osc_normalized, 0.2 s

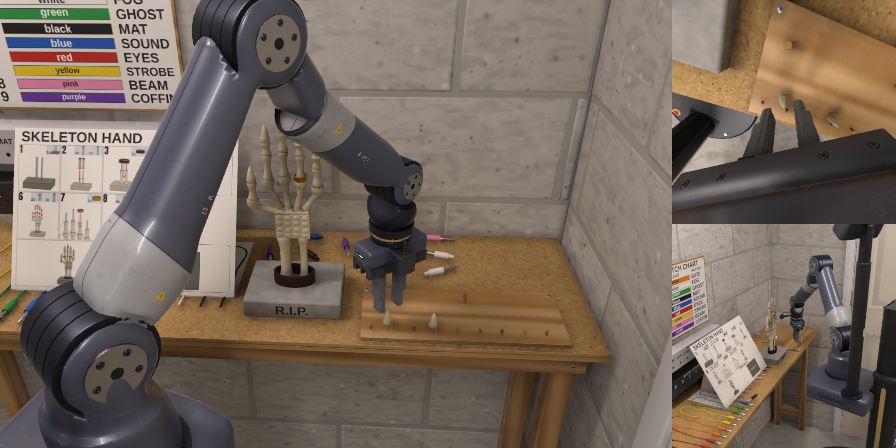R 469 -226 58, 0 0 -100, 76 -64 0, 25. Base. Camera -329 -404 674, 82 28 -50, 31 -95 -1

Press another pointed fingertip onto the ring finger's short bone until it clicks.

[-0.001, 0.004, -0.060, 0.000, 0.000, 0.000, 0.55, 0.000, 0.000, 0.000]
